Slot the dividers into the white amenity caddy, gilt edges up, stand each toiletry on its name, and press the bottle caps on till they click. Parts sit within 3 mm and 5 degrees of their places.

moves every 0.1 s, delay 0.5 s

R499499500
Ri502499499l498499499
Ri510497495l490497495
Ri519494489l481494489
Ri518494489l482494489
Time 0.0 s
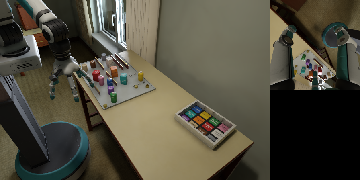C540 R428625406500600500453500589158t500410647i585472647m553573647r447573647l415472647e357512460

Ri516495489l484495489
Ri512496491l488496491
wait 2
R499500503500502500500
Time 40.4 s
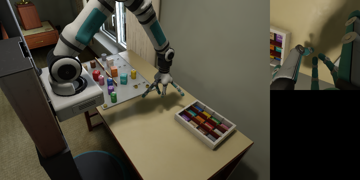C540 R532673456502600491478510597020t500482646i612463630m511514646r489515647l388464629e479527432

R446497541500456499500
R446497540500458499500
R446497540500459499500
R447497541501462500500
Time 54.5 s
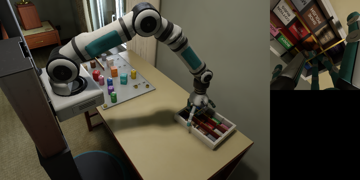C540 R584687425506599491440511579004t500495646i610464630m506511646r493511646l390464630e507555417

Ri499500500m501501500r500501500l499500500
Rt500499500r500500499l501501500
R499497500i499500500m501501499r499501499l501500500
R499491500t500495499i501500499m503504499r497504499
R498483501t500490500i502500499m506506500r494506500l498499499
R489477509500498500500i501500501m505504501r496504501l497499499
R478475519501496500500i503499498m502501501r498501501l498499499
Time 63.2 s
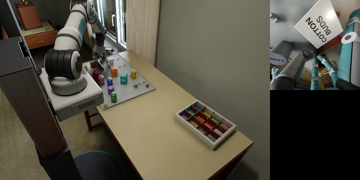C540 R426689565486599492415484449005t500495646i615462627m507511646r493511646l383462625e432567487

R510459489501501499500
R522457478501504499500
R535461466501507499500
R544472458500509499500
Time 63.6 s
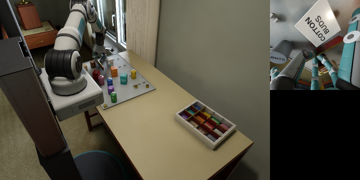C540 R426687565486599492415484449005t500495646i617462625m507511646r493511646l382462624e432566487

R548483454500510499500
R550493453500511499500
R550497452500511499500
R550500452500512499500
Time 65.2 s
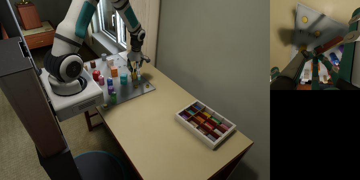C540 R501665497492600504401492510005t500495646i617462625m507511646r493511646l382462624e464524445

R550500453499514498500
R551500453499514498500
R551500453499514498500
R550500453499514497500
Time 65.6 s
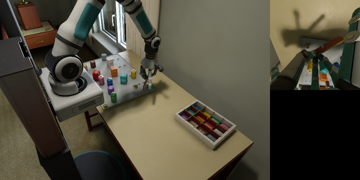C540 R521666479495600505405494529005t500495646i617462625m507511646r493511646l382462624e471524437

R550500453499513497500
R550500453499512498500
R550500453499512499500
R550502453500511499500
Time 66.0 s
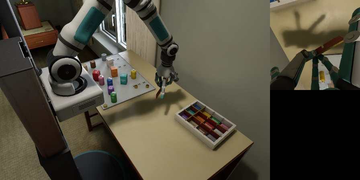C540 R543666459499600505413496549005t500495646i617462625m507511646r493511646l382462624e481527428

R550503454500510499500
R547506456499509499500
R542509460499507499500
R530513471500504499500
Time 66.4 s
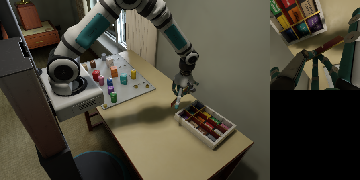C540 R565666439502600504424498565005t500495646i617462625m507511646r493511646l382462624e490533419

R518515482
R508512492
R502508498
R499504501
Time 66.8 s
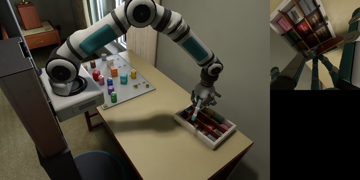C540 R587669420502600504434499575005t500495646i617462625m507511646r493511646l382462624e501544411

R498501501
hold
hold
R499499500
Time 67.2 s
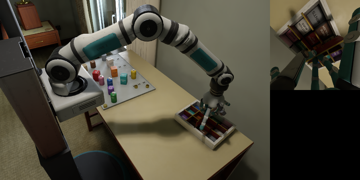C540 R594675413503600504436499577005t500495646i617462625m507511646r493511646l382462624e508554406

hold
R499499501
R498499501
R498499501
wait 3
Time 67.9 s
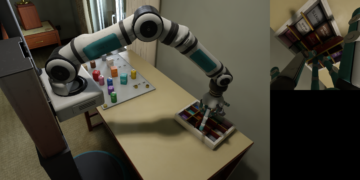C540 R594676413503600504436499577005t500495646i617462625m507511646r493511646l382462624e508555407

R499501500501501502500
R499503500501502503500
R499503500
R499501500501501501500
hold
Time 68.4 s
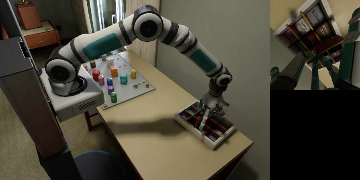C540 R594676414503600504436499577005t500495646i617462625m507511646r493511646l382462624e508555407

R499499500500500500500
R499499500
hold
hold
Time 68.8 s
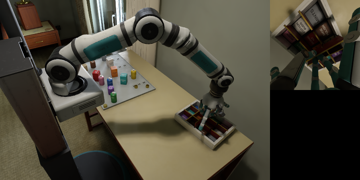C540 R594677414500600505437497578005t500495646i617462625m507511646r493511646l382462624e509557406

R499500499
R499501499501500499500
R499502499
R499502500
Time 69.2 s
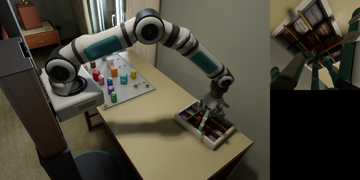C540 R594677414500600505438496578005t500495646i617462625m507511646r493511646l382462624e509557406

R499502501
R498501501
R498501501
R498501501
R497502501
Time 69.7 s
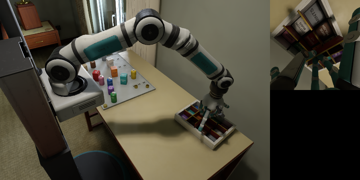C540 R594678414501600506438496578005t500495646i617462625m507511646r493511646l382462624e509557406

R497503500
R498503499
R500502498
R500501497
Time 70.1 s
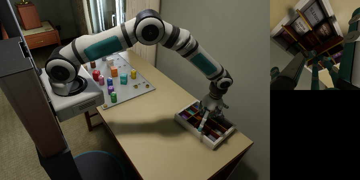C540 R594679414501600506438496578005t500495646i617462625m507511646r493511646l382462624e510558406

R500501498
R500502500499500501500
R499502501498500503500
R499501501498500502500
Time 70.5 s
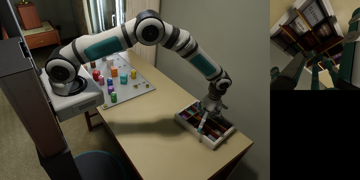C540 R593681414501600506438496578005t500495646i617462625m507511646r493511646l382462624e510558406

hold
hold
hold
R499501500
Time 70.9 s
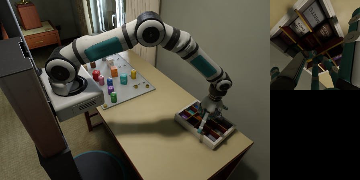C540 R594682414500600506438496578005t500495646i617462625m507511646r493511646l382462624e510560406

R499502500501501499500
R499502500
R500500500
R499500502
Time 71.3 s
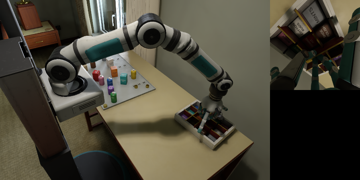C540 R594682414498600504438496578005t500495646i617462625m507511646r493511646l382462624e511561407

hold
R497499501
R497499500
R498500499
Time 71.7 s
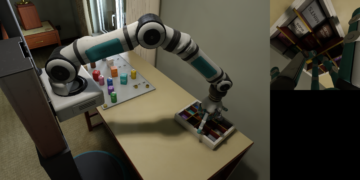C540 R594684414499600505438496579005t500495646i617462625m507511646r493511646l382462624e511562407

R499500498
R499500499
R499501500
hold
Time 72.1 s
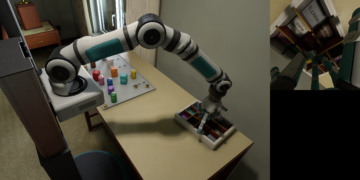C540 R593684414499600505438496579005t500494646i617462625m507511646r493511646l382462624e511561407

hold
hold
hold
R499502499500499502500
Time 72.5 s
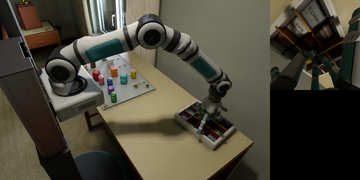C540 R593684414499600505438496579005t500495646i617462625m507511646r493511646l382462624e511562407

R499506498500498503500
R499506498
R498505498
hold
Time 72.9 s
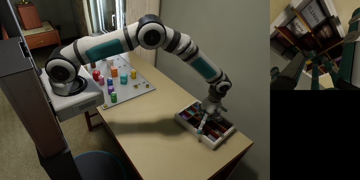C540 R593685414499600505438496579005t500495646i617462625m507511646r493511646l382462624e511562407

R498500499
hold
hold
Rt500505497i501500499m498496498r502497498
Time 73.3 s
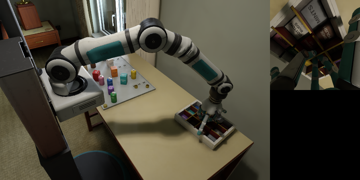C540 R594687414496600505437494578005t500495646i617462625m506511646r493511646l382462624e512565407

R498499499t500499500i500500499m500499500r500499500
Ri500500501m500501500r500501500
Rm501501500r500501500
Rt500500499i501500499r500501499
R499497500t500499500m501501500r499501500
R499490500t500494500i500500501m503504500r497504500
R497483501500501500500t500489500i498501502m505505499r495505500l503501503
R487479506500502500500t500491500i497501503m504503500r497504500l504501504
